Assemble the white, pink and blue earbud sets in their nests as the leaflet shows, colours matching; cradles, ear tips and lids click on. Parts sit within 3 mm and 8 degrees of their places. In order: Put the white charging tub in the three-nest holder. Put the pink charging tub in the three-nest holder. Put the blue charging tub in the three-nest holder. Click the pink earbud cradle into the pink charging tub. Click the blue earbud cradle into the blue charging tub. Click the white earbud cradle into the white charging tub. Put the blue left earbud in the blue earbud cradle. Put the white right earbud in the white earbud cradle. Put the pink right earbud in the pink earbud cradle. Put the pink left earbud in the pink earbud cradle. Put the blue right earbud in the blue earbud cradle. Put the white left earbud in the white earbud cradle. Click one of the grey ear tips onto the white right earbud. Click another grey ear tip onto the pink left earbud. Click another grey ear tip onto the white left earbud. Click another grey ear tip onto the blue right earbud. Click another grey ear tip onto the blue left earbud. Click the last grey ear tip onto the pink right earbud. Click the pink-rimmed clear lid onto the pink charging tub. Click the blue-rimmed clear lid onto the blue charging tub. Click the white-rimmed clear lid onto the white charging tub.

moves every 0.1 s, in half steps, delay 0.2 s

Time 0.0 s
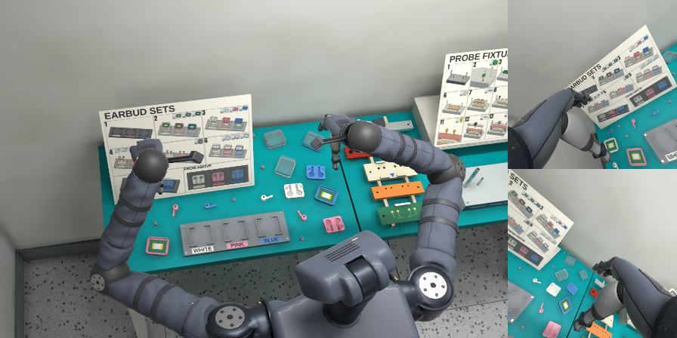C560 R575832458500600500477500597096t515488623i521606624m504606625r487607622l472604602e647829440 L466837438500600500523500403096t515512623i521394624m504394625r487393622l472396602e444851373

hold
R500494500 L500494500
R500482500e500482500 L500482500e500484500
R500468500e500466500 L500468500e499466498
R501454497e500456500 L502454499e500456500
R501446497e497452502 L501446497e501450506
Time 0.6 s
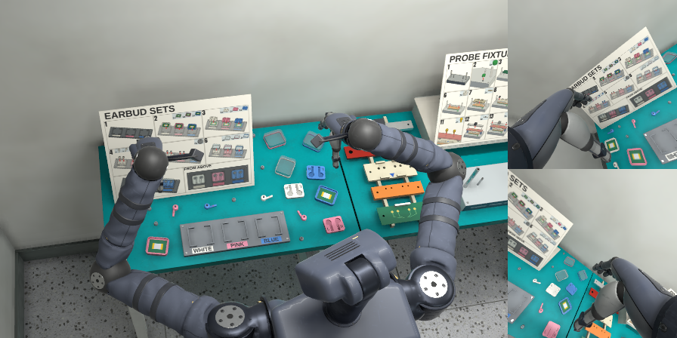C560 R575829458500600500477500597096t515488623i521606624m504606625r487607622l472604602e647827440 L466834439500600500523500403096t515512623i521394624m504394625r487393622l472396602e444849373

R500452500e498456501 L500452500e500456504
R500464500e500464500 L500464500e500464500
R500466500e500464500 L500466500e500464500
R500466500e500466500 L500466500e500466500
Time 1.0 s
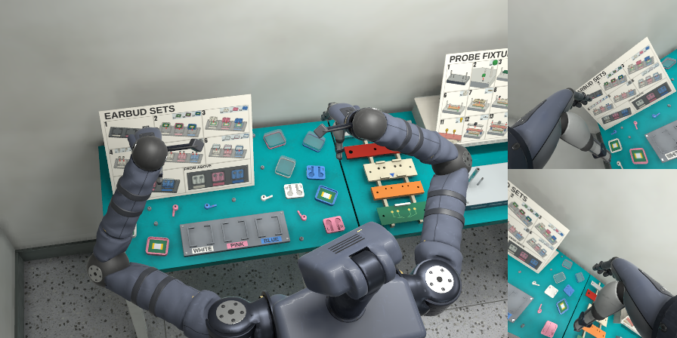C560 R575819458500600500477500597096t515488623i521606624m504606625r487607622l472604602e647817440 L466824438500600500523500403096t515512623i521394624m504394625r487393622l472396602e444839374

R500466500e500468500 L500466500e500468500
R500468500e500468500 L500468500e500468500
R500472500e502470499 L500472500e500472496
Re504480500 Le500480491
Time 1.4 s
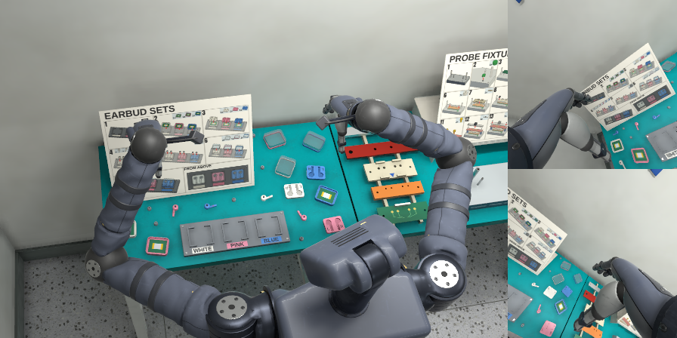C560 R575811458500600500477500597096t515488623i521606624m504606625r487607622l472604602e647808440 L466815438500600500523500403096t515512623i521394624m504394625r487393622l472396602e444830374

hold
hold
L500498500
hold
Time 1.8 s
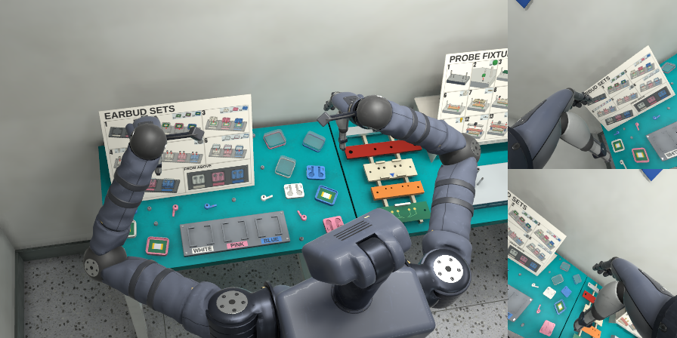C560 R575809458500600500477500597096t515488623i521606624m504606625r487607622l472604602e647805440 L466814438500600500523500403096t515512623i521394624m504394625r487393622l472396602e444827373

hold
B500500503
B500500510
R500498500 B500500519
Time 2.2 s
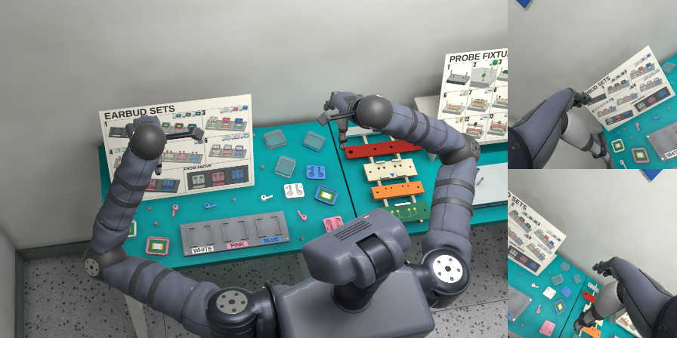C560 R575809458500600500477500597096t515488623i521606624m504606625r487607622l472604602e647805440 L466814438500600500523500403096t515512623i521394624m504394625r487393622l472396602e444827373

B500500528
L496500497 B500500537
R496500497 B500500544
L498500497 B500500550
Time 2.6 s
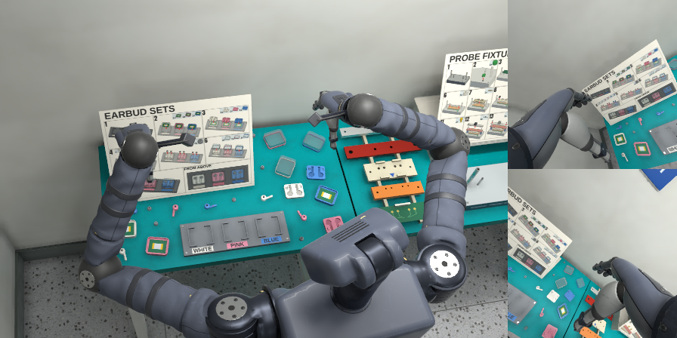C560 R567809458500600500471500596096t515488623i521606624m504606625r487607622l472604602e642805444 L460814431500600500529500404096t515512623i521394624m504394625r487393622l472396602e442827366

B500500557
R500498500 B500500563
L499498498 B500500568
B500500572
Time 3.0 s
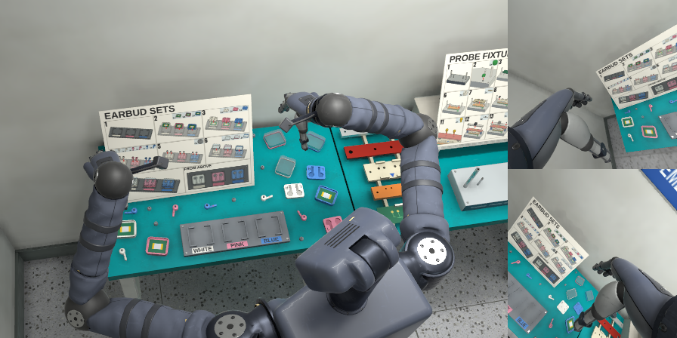C560 R546809455500600500456500590096t515488623i521606624m504606625r487607622l472604602e624805453 L445814411500600500544500410096t515512623i521394624m504394625r487393622l472396602e438827346

R499500498 B500500576
L499500498 B500500579
B500500581
B500500581
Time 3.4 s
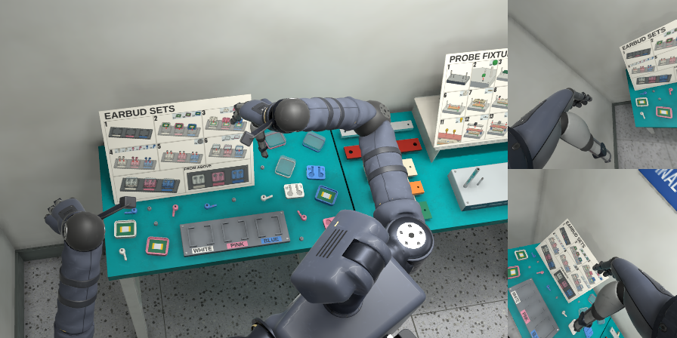C560 R515809444500600500434500576096t515488623i521606624m504606625r487607622l472604602e588805462 L428814376500600500565500424096t515512623i521394624m504394625r487393622l472396602e439827307

B500500581
B500500581
R502498499 B500500579
B500500576
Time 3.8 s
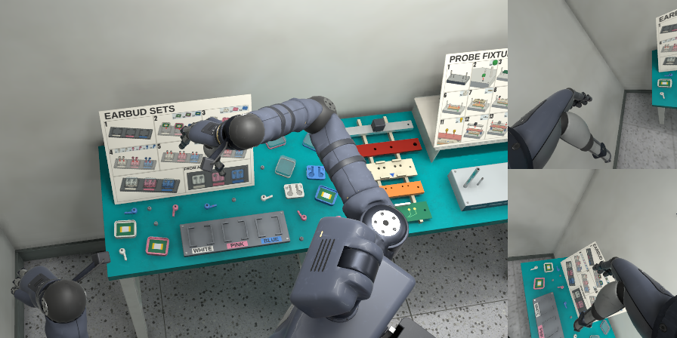C560 R489809426500600500418500557096t515488623i521606624m504606625r487607622l472604602e555805461 L421814338500600500582500443096t515512623i521394624m504394625r487393622l472396602e449827275

B500500572
B500500567
B500500562
B500500556
